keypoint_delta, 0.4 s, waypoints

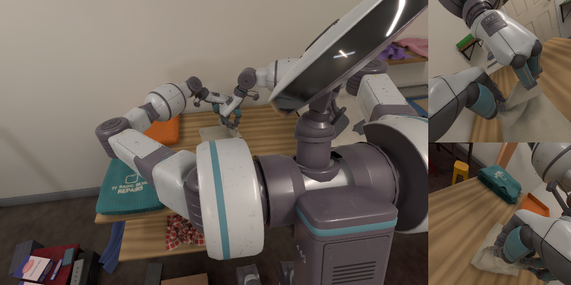R 48 734 851, 17 98 4, -96 18 -21, 0, tips 21 44 153, 29 63 154, 8 63 156. L 13 748 950, 20 98 4, -96 20 -20, 0, tips 22 -49 153, 30 -66 155, 7 -61 153. Base. Camera 1660, -5 71 71, 100 6 0

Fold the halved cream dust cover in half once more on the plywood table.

R454532493520493506520497506t505539482i500476488m499485492 L457530494521496504520493504t504464482i498527487m500510494 B500500500
